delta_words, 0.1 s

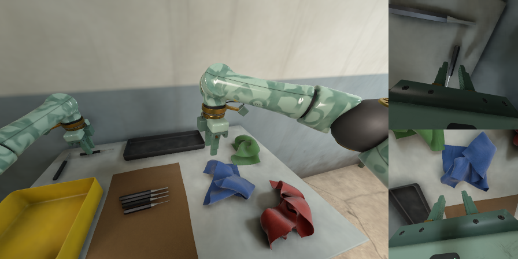R 56 280 343, 1 100 1, 26 1 -97, 40. L -462 373 445, -3 99 10, -29 -11 95, 26. Base. Head 0 32. Camera 1244, 0 52 85, 100 0 0

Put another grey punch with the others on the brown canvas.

R right 0 L right 1 down 13 away 2 tipnear 2 tipright 1 B500500500 E499500
